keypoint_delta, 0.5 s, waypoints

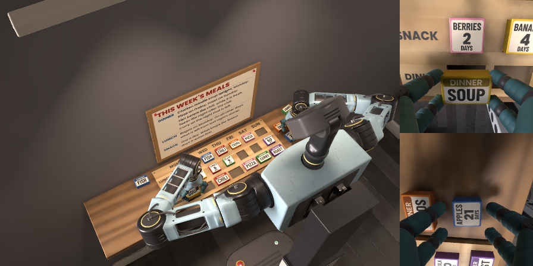R 383 1416 998, 0 100 0, 58 0 -82, 47, tips 19 -32 131, 19 32 131, -19 32 131, -19 -33 131. L -68 1410 702, 0 100 0, 87 0 50, 54, tips 19 35 131, 19 -35 131, -19 -35 131, -19 35 131. Base. Camera 1461, -2 82 58, 100 3 0

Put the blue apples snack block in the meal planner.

R500525499497499504503500496t500500499i500500500m500500500r500499500 L500522501488500491513500507t500484497i500526494m500526494r500475494 B500499500
